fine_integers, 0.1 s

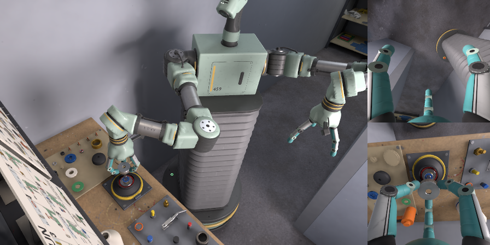R 375 -434 132, 0 0 -100, 100 6 0, 41, tips 0 -29 146, 25 14 146, -25 14 146. L 404 241 261, 0 0 -100, 0 -100 0, 142, tips 0 82 147, 71 -41 147, -71 -41 147. Base. Camera 974 -329 929, -71 13 -69, 12 99 5
37550,-43393,13173,21515,22881,-46,4130,0,-2899,14572,2521,1383,14597,-2452,1395,14559,40422,24087,26139,-31415,-27,32,14210,0,8201,14657,7110,-4105,14652,-7109,-4105,14653,0,0,0

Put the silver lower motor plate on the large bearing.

37670,-43337,12671,21512,22895,22,2651,0,-2035,14225,1200,676,14077,-1252,769,14056,40428,24049,26139,-31409,-27,15,14210,0,8202,14656,7110,-4105,14652,-7110,-4105,14652,7,21,5
